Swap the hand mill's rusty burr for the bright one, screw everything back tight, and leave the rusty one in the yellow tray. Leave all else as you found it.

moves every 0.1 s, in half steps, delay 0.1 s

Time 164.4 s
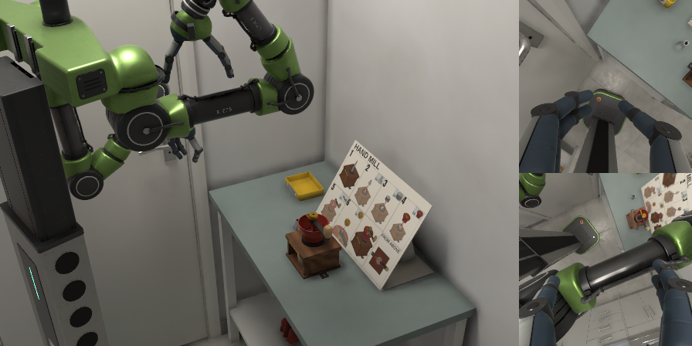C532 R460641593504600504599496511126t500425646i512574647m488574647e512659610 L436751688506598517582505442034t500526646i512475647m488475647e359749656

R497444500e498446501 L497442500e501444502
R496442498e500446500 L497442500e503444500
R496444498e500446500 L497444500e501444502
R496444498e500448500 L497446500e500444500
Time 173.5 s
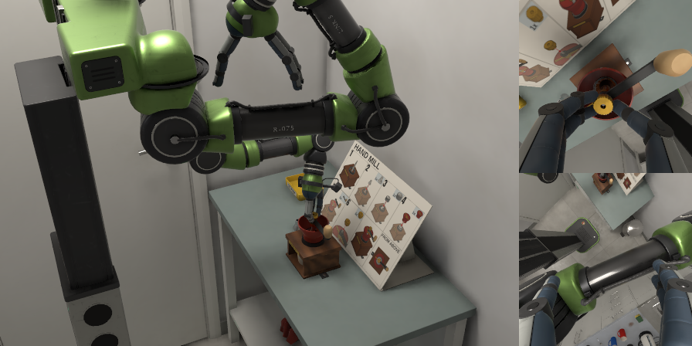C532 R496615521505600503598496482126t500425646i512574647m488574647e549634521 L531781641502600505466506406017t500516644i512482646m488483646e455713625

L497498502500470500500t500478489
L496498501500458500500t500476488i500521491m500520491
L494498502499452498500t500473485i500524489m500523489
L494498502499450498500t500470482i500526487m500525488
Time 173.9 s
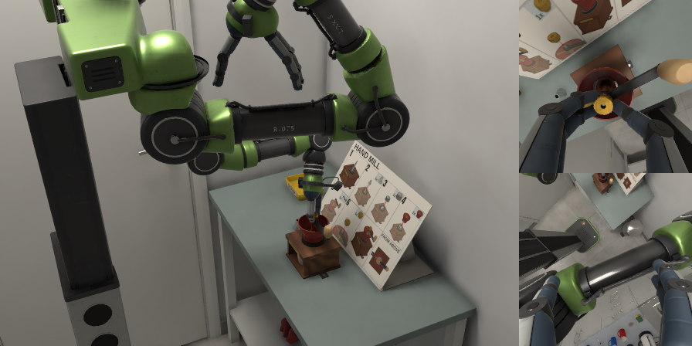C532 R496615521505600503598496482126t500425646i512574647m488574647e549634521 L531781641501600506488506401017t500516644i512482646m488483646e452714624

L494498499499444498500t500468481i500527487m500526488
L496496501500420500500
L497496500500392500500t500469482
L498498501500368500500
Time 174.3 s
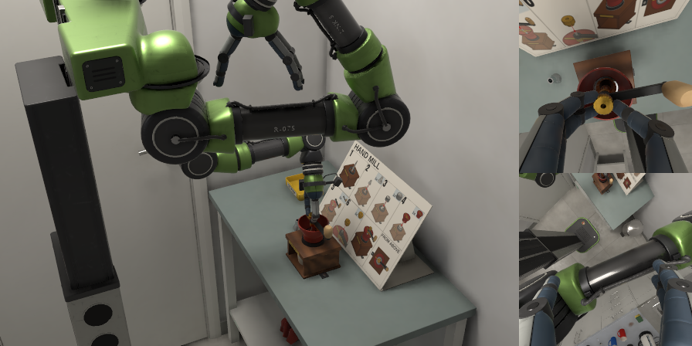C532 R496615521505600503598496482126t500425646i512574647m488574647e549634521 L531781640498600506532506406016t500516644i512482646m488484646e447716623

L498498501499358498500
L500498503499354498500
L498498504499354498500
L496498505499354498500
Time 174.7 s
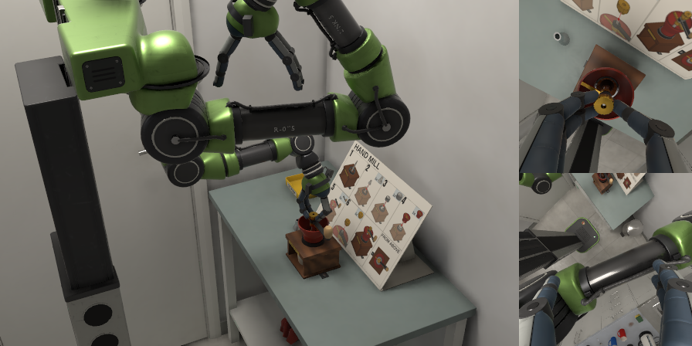C532 R496615520505600503598496482126t500425646i512574647m488574647e549634521 L532781641494600503590507457016t500517644i512483646m488484646e438720618

L496498505499362496500
L498496504501400494500
L497496502502442496500
hold
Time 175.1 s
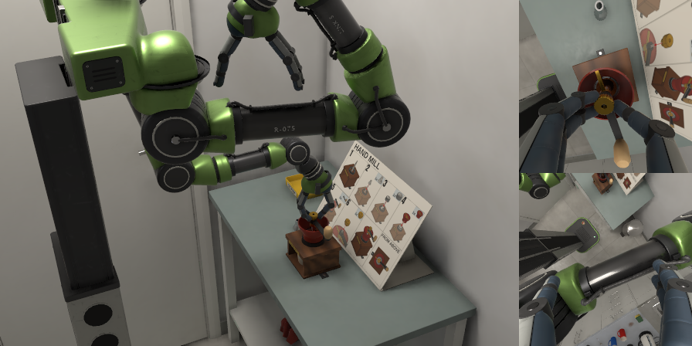C532 R496615521505600503598496482126t500425646i512574647m488574647e549634521 L532781641495600500600505507016t500517644i512483646m488485646e434721616

hold
hold
hold
hold
Lt500483492i500514495m500513495
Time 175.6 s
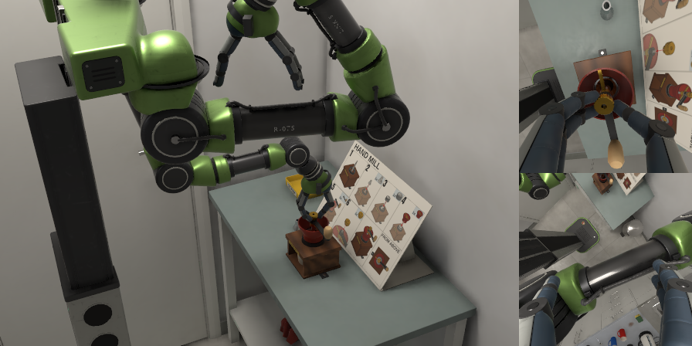C532 R496615521505600503598496482126t500425646i512574647m488574647e549634521 L532781641495600500599505510017t500517644i512483646m488484646e434721615

L494496502500510500500t500501500i500501500m500501500
L494496502500546500500t500501500i500499500m500499500
L496496501500588500500t500502500i500497500m500497500
L497496500500622500500t500502500i500496500m500496500
L498498497500638500500
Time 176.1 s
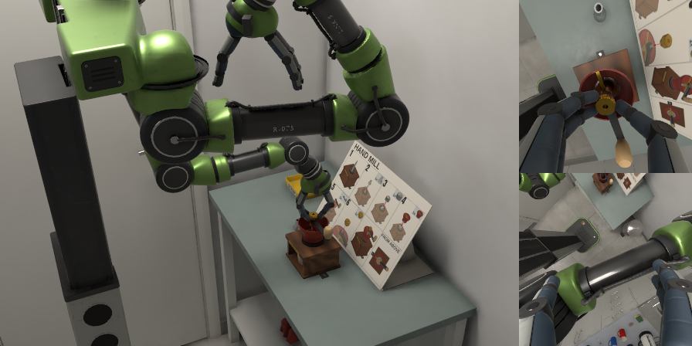C532 R496615521505600503598496482126t500425646i512574647m488574647e549634521 L531781641495600502596506474025t500523645i512480646m488481646e435720617

L498498497499644498500t500500499
L499498498499646498500t500499499
L499498498497646500500
L498496497498646501500t500502500i500504500m500503500
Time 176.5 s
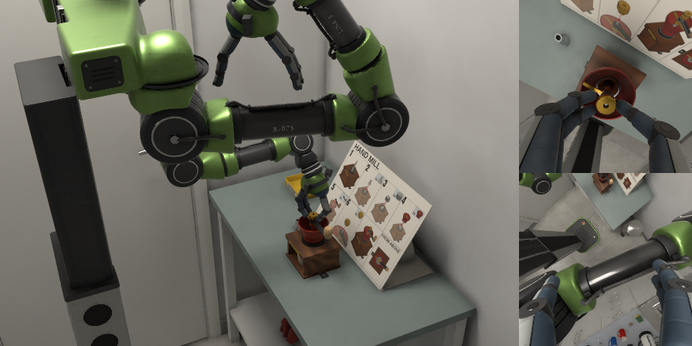C532 R496615521505600503598496482126t500425646i512574647m488574647e549634521 L531781641498600506548506413026t500523644i512478646m488480646e443718621

L496496498498646501500t500502501m500504500
L496496498498640501500t500502501i500504500
L496498498498600501500t500502501i500504500m500504500
L496498498498548501500i500499500m500504500
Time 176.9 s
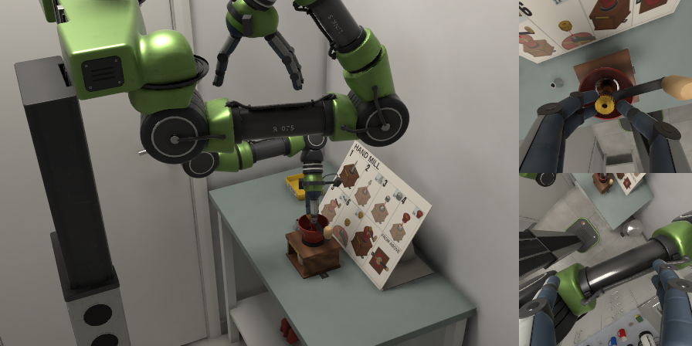C532 R496615521505600503598496482126t500425646i512574647m488574647e549634521 L531780641503600505476506403026t500525645i512481647m488483646e453713625

L499498498500476503500t500495499i500504499m500503499
L500498500501420502500t500488496i500510497m500508497
L502498499500380500500t500481493i500516494m500513494
L499498498500362500500t500483493i500515494m500515494
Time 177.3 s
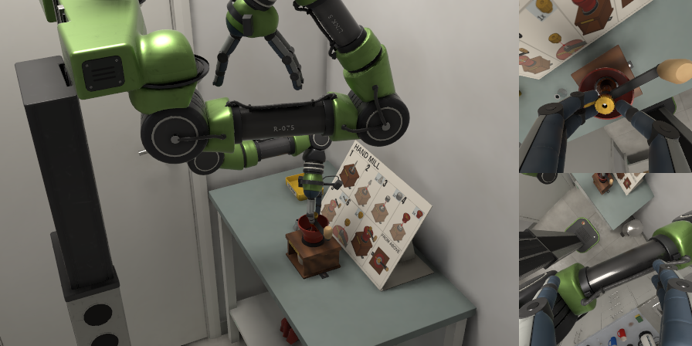C532 R496615521505600503598496482126t500425646i512574647m488574647e549634521 L531781641501600506492506400019t500520644i512483646m488484646e450715624

L499498498499354498500t500483493i500515494m500516494
L500496500499352498500
L500496500499350498500i500515494
L498496501500350497500
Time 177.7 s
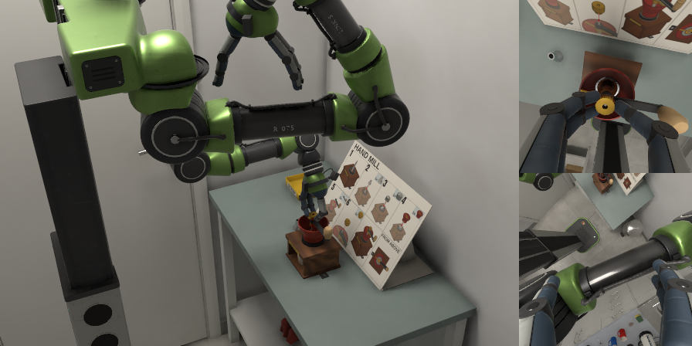C532 R496615521505600503598496482126t500425646i512574647m488574647e549634521 L531781641495600504572506431018t500520644i512484646m488485646e440719620

L498496501500350497500
L498496501501358494500t500487495i500511496m500511496
L500496500501398494500t500495499i500503499m500504499
L500496500501450494500t500501500i500499500m500499500
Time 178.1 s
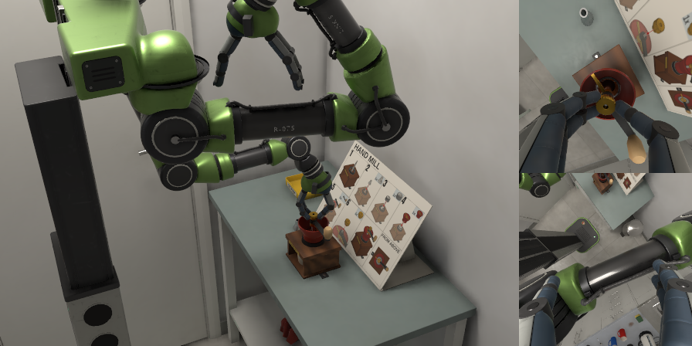C532 R496615521505600503598496482126t500425646i512574647m488574647e549634521 L531780641494600500600506500019t500521644i512485646m488485646e434721616

L500498500500522497500t500501500i500497500m500498500
L499498498502580499500t500502500i500497500m500497500
L499498498502618499500
L499498498502636499500
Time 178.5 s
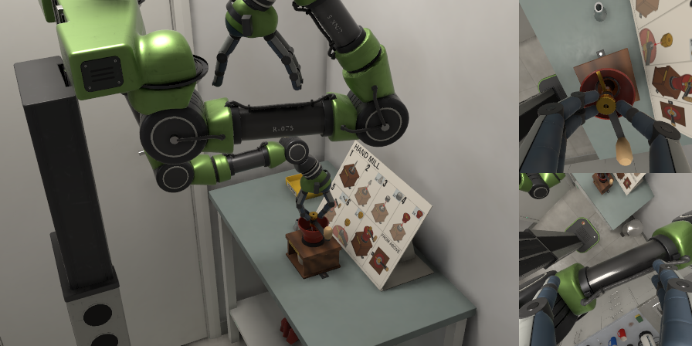C532 R496615521505600503598496482126t500425646i512574647m488574647e549634521 L531780641494600501598506482024t500523644i512482646m488483646e435720617

L499498498499644498500
L499498498499646498500
L499498498497648500500
L497498500497646500500t500499501i500503500m500504500
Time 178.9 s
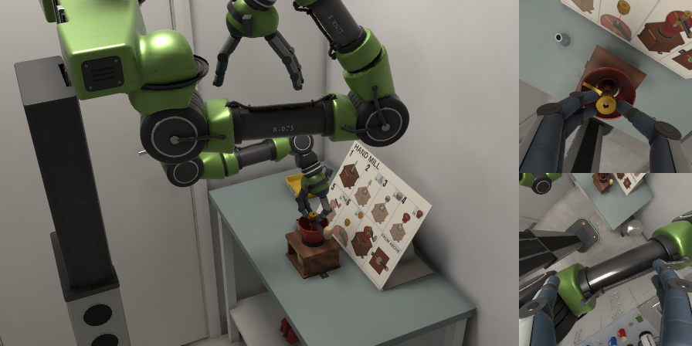C532 R496615521505600503598496482126t500425646i512574647m488574647e549634521 L531781641497600506557506418025t500523644i512481646m488482646e443718621

L497496500498646501500t500498501i500504500
L496496498498638501500t500498501m500504500
L496496498498600501500t500497501i500499500m500499500
L498498497498548501500t500500501i500501500m500501500
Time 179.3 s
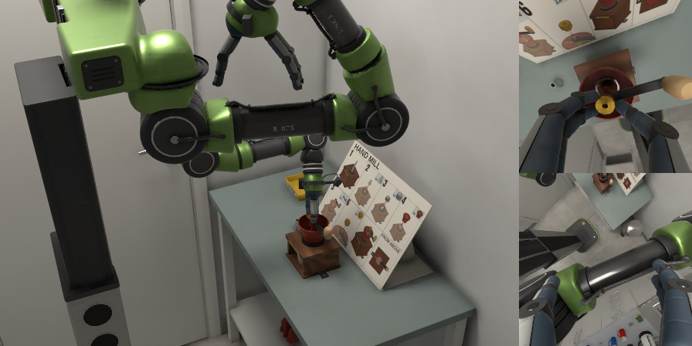C532 R496615521505600503598496482126t500425646i512574647m488574647e549634521 L531781641502600506482506402022t500522645i512482647m488484647e453713625

L499498498500478500500t500493498i500508498m500507498
L500498497501420502500t500485494i500514495m500514495
L500498500501380502500t500481491i500518493m500518493
L502498499500362500500
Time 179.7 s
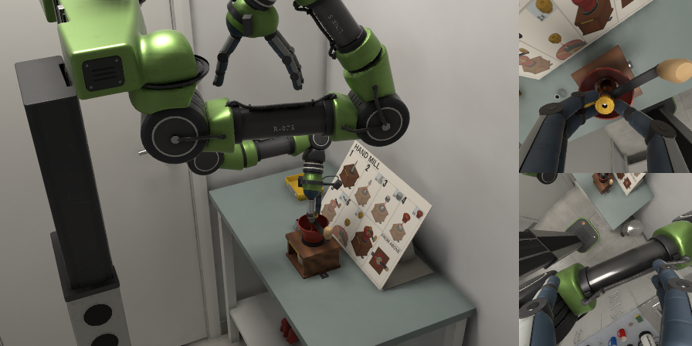C532 R496615521505600503598496482126t500425646i512574647m488574647e549634521 L531781641501600506493506400018t500519645i512483646m488485647e450715624

L500496500499354498500i500516494
L500496500499354498500
L501496502500354497500
L501496502500354497500
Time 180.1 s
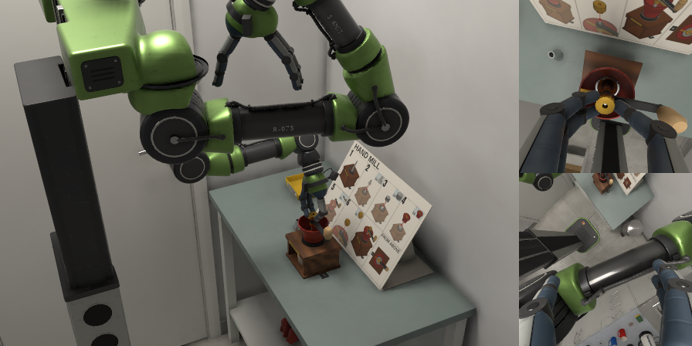C532 R496615521505600503598496482126t500425646i512574647m488574647e549634521 L531781641495600504566506425017t500519644i512484646m488486646e440719620

L500496503500354497500
L500496503499362496500
L500496503501400494500
L500496503501442494500
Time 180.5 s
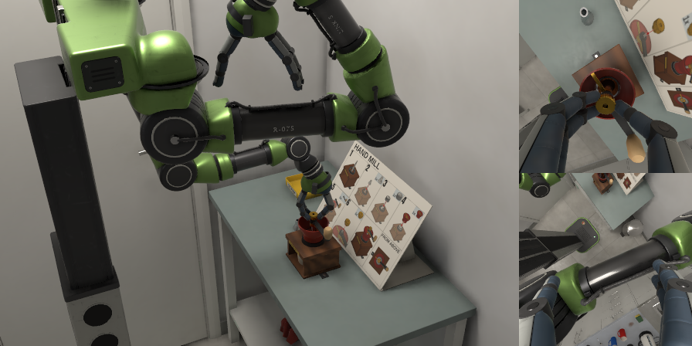C532 R496615520505600503598496482126t500425646i512574647m488574647e549634521 L532780641494600500600506494017t500520644i512484646m488486646e434721616

hold
hold
hold
hold
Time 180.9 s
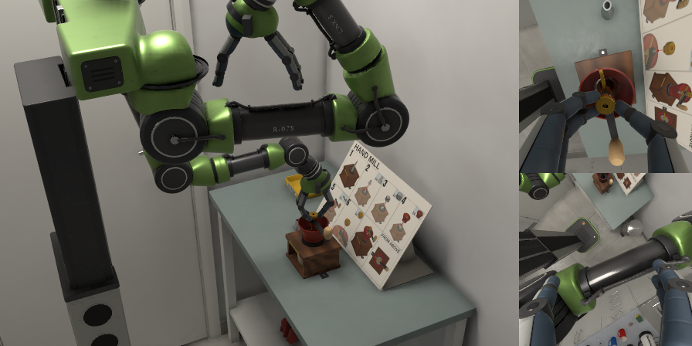C532 R496615521505600503598496482126t500425646i512574647m488574647e549634521 L532780641496600499599504511017t500519644i512484646m488486646e433721615

L500496503501502502500t500491497i500507497m500508497
L500498503501510502500t500501500i500501500m500501500
L498498501501548502500t500502500i500499500m500499500
L497498500500590500500t500503500i500498500m500498500
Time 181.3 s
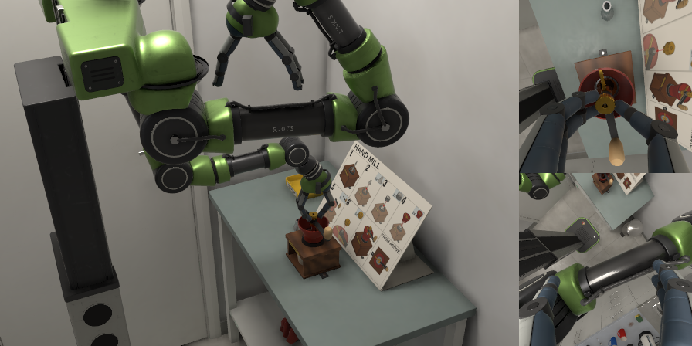C532 R496615521505600503598496482126t500425646i512574647m488574647e549634521 L532780641495600500600505505021t500521645i512482647m488484647e434721616

L497498500500624500500t500503500i500497500m500497500
L497500500500640500500
L499498498499644498500t500502500i500498500
L498498497497646500500t500501500i500497500m500497500
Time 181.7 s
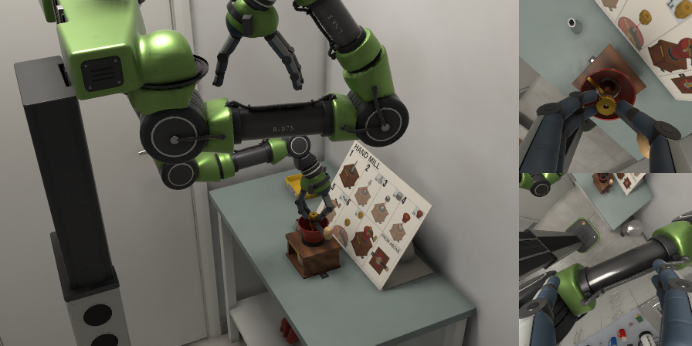C532 R496615521505600503598496482126t500425646i512574647m488574647e549635521 L531781641496600505573506431027t500525645i512479647m488481647e439719619

L498496497497646500500t500499501m500495500
L495498496498648501500t500498501i500505500m500505500
L496496498498648501500t500497501i500505500m500506500
L495498496497640502500t500495500i500505500
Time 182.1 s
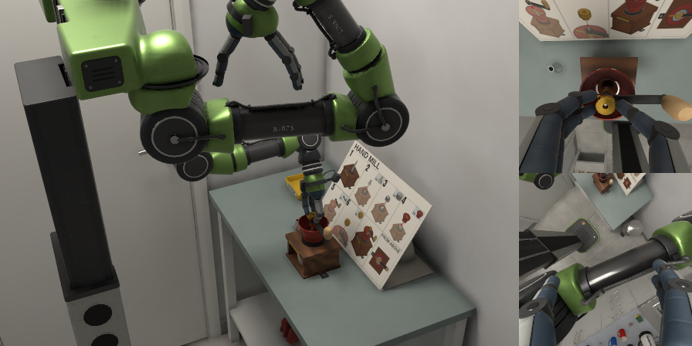C532 R496615521505600503598496482126t500425646i512574647m488574647e549634521 L531781641501600507510507401024t500523646i512481647m488483647e449716623

L496496498497600502500t500495500i500505500m500501500
L496498498498548504500t500499500i500503500
L496498498500476503500t500493497i500507497m500508497
L499498498501420502500t500486494i500513495m500515495
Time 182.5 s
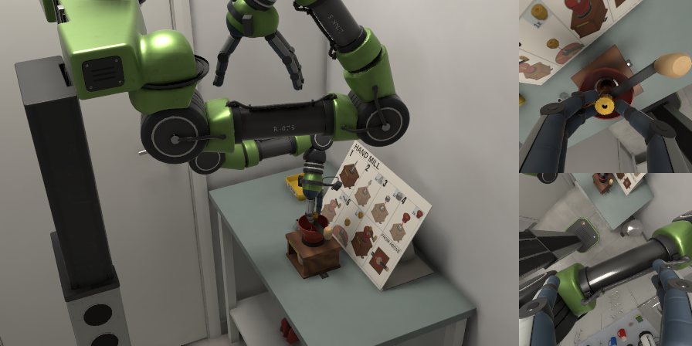C532 R496615521505600503598496482126t500425646i512574647m488574647e549634521 L531780641501600505478506403019t500520645i512483647m488484647e454713625

L499498498500380500500t500485494i500513495m500515494
L499496498499362498500t500484494i500513495m500515494
L499496498499356498500t500486494i500512495m500514494
L500496500499354498500
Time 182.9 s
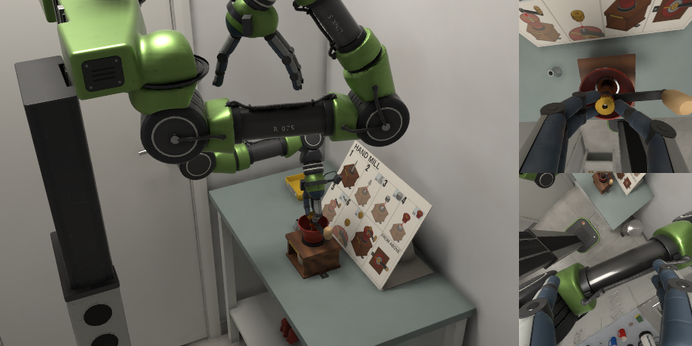C532 R496615521505600503598496482126t500425646i512574647m488574647e549634521 L531781641497600505549506413018t500519645i512484646m488485647e445717622

L500496500499354498500t500484494i500514495m500515494
L498496501500352497500t500481492i500515494m500516493
L498496501500354497500t500480492m500517493
L500496503502360496500t500485494i500512495m500513495
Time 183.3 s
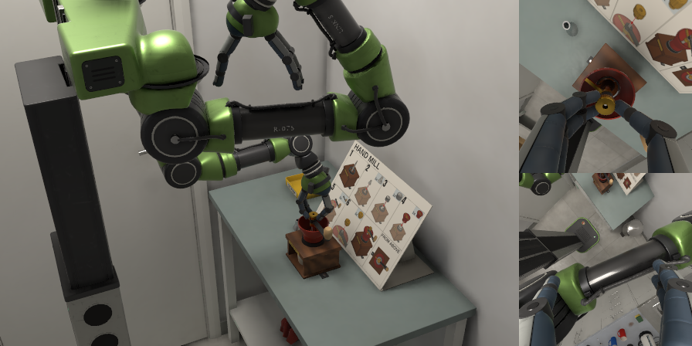C532 R496615521505600503598496482126t500425646i512574647m488574647e549634521 L531781641493600502594507466017t500520645i512484646m488485646e436720618

L500496503501400494500t500495499i500504499m500504499
L498496501502452496500t500501500i500499500m500499500
L497496500500524497500t500502500i500498500m500498500
L497498500502580499500t500503500i500497500m500497500
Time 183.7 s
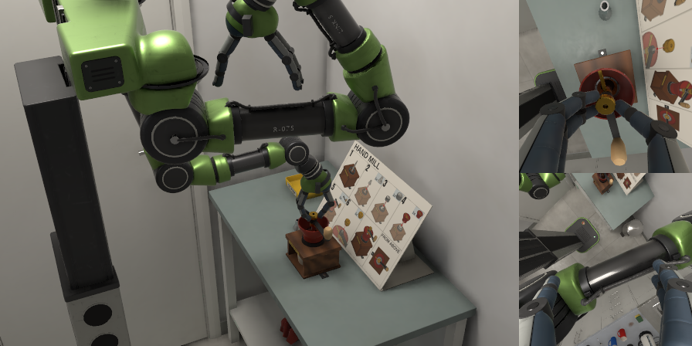C532 R496615521505600503598496482126t500425646i512574647m488574647e549634521 L531780641495600500600505503022t500522645i512483647m488484647e434721616

L499498498502620499500t500503500i500496500m500496500
L499500498502638499500
L499498498500644500500
L499498498499646498500t500499500i500497500m500496500
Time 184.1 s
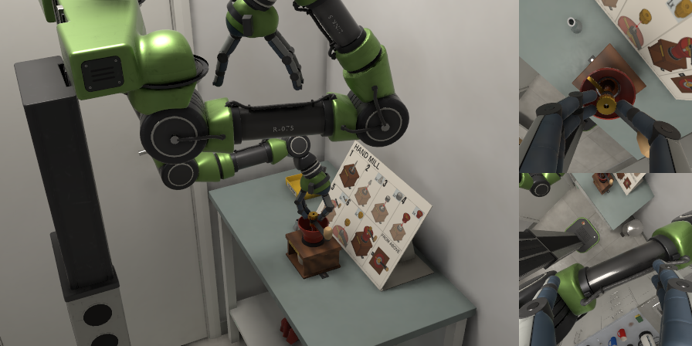C532 R496615521505600503598496482126t500425646i512574647m488574647e549635521 L531780641496600505579506439028t500525645i512479647m488480647e438719619

L498496497497646500500t500499500
L496498498497648500500t500497500i500505500m500506499
L496496498498646501500t500496501i500505500m500506500
L494498499498638501500i500505500m500506500
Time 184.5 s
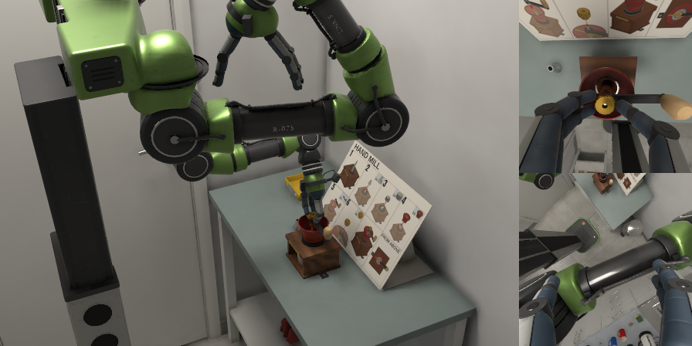C532 R496615521505600503598496482126t500425646i512574647m488574647e549634521 L531780641501600506510506401024t500522645i512481647m488482647e449715623

L496496498500600503500t500495500i500505500m500505500
L496498498500548503500t500496499i500503499m500503499
L499498498500478503500t500489495i500510496m500508496
L500498500500420500500t500482492i500516494m500515494
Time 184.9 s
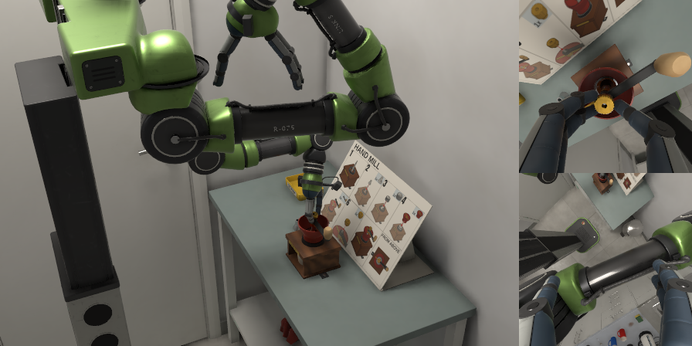C532 R496615521505600503598496482126t500425646i512574647m488574647e549634521 L531780641502600505473506404019t500519645i512481647m488484647e454713625

L500498500500380500500t500480491i500518493m500517493
L500496500499362498500
L500496500499356498500m500515494
L501496502499354498500i500517493
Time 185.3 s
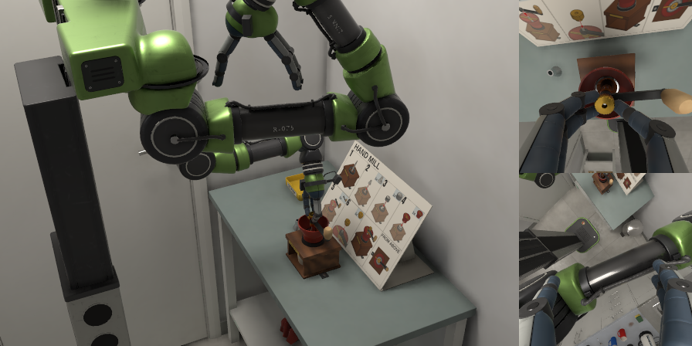C532 R496615521505600503598496482126t500425646i512574647m488574647e549634521 L531780641498600505540506409017t500518645i512483646m488485646e445717622

L501496502499354498500
L500496503500352497500
L500496503500354497500
L498496504502362496500
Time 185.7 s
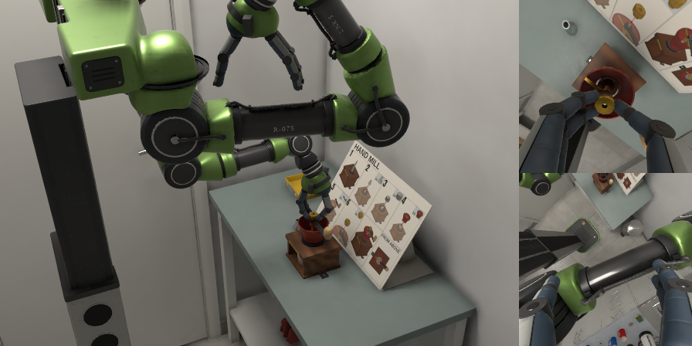C532 R496615521505600503598496482126t500425646i512574647m488574647e549634521 L532780641494600501597506476017t500519645i512483646m488486646e436720617

L500496503502400496500
L498496504502442496500
hold
hold
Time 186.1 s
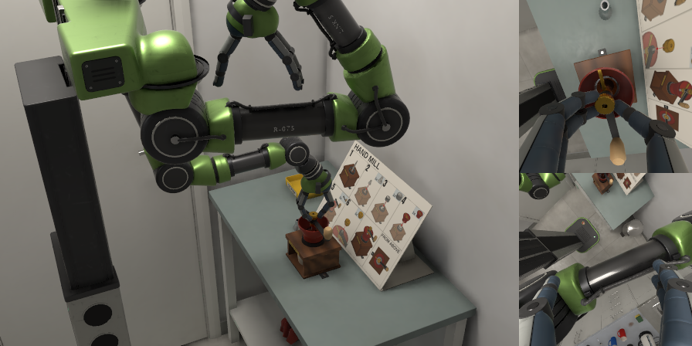C532 R496615521505600503598496482126t500425646i512574647m488574647e549634521 L532780641495600499599505510017t500519645i512483646m488486646e433721615

hold
hold
Lt500490496i500509497m500507497
L497496502500510500500t500501500i500501500m500501500
L497496502501546502500t500501500i500499500m500499500
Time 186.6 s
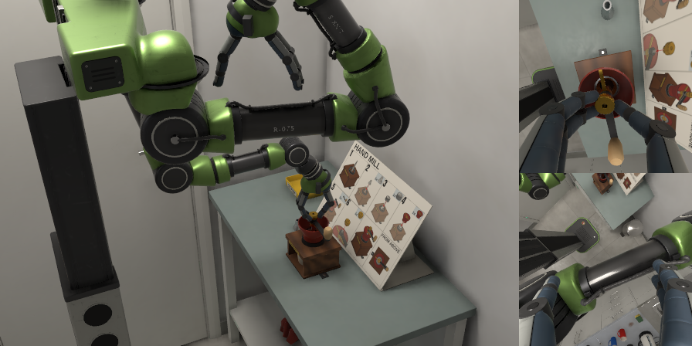C532 R496615521505600503598496482126t500425646i512574647m488574647e549634521 L532780641495600499599505510019t500520645i512482647m488485646e433721615

L496498501501590502500t500502500i500497500m500498500
L497498500501624502500t500503500i500496500m500496500
L497500500500640500500i500496500
L499498498499644498500t500502500m500497500
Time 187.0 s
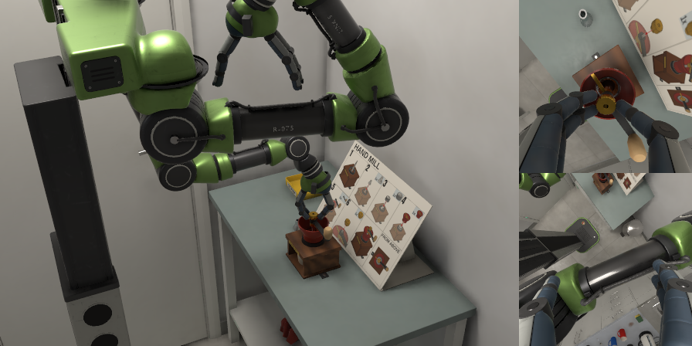C532 R496615521505600503598496482126t500425646i512574647m488574647e549634521 L531780641495600504585507447027t500524645i512478647m488481647e437720618

L499498498499646498500
L498496497499648498500t500499500i500499500m500496500
L496498498497648500500t500496500i500504500m500504500
L496498498498646501500i500505500
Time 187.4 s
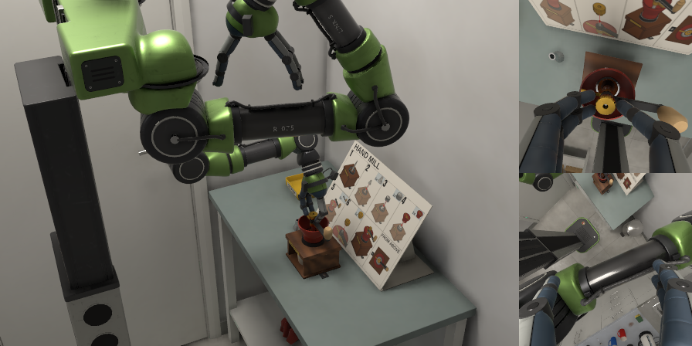C532 R496615521505600503598496482126t500425646i512574647m488574647e549634521 L531780641500600507520506402025t500522645i512479647m488481647e446717622

L496498498498638501500t500496500i500505500
L496496498500600503500t500501500i500505500m500505500
L496496498500548503500t500501500i500505500m500499500
L497498500500478503500t500495499i500504499m500503499
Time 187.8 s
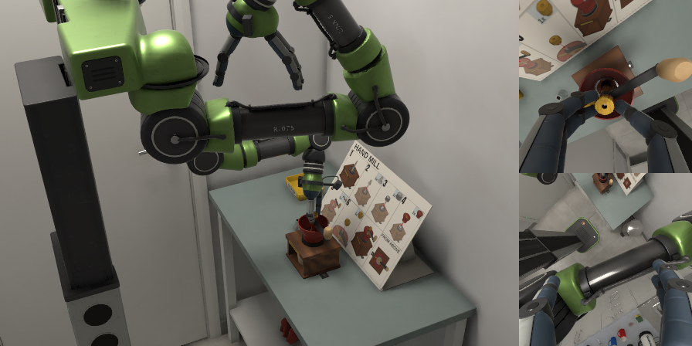C532 R496615521505600503598496482126t500425646i512574647m488574647e549634521 L531780641503600506470506405023t500522645i512482648m488483647e454713625

L499498498498420501500t500487495i500510496m500509496
L499498498500380500500t500480492i500516493m500516494
L499498498499362498500t500485494i500512495m500512495
L500496500499354498500t500485494i500512495m500513495
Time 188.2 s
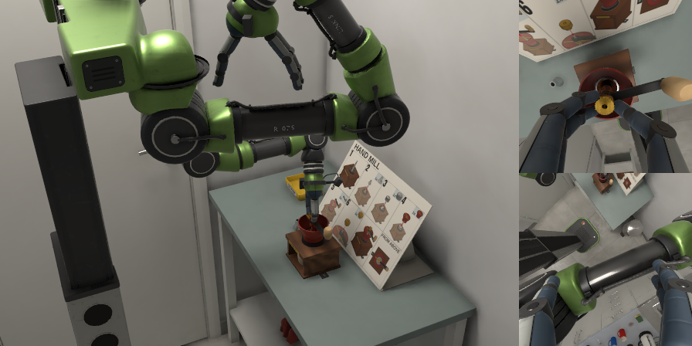C532 R496615521505600503598496482126t500425646i512574647m488574647e549634521 L531780641499600506521506402018t500519644i512483646m488484646e448716623

L500496500499352498500t500483493i500514494m500514494
L498496501499352498500t500481492i500515494m500516494
L498496501500352497500
L498496501500352497500
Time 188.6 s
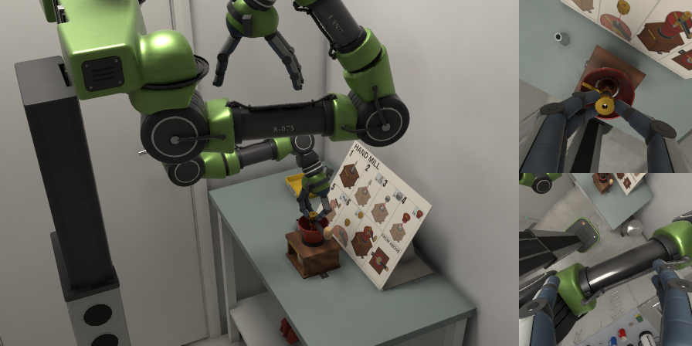C532 R496615521505600503598496482126t500425646i512574647m488574647e549634521 L532780641494600503585507448017t500519644i512484646m488485646e438719619

L500496503502360496500t500485495i500511496m500511496
L498496501501400494500t500495499i500504499m500504499
L498496501501452494500t500501500i500499500m500499500
L497498500500522497500t500502500i500498500m500498500
